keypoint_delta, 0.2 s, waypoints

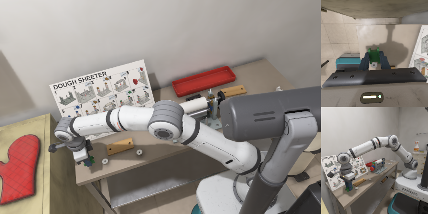R -397 879 497, 0 100 0, -36 0 93, 26. Base. Camera 1697, -8 75 65, 99 10 0

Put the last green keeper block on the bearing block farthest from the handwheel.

R539466517488501523512501476
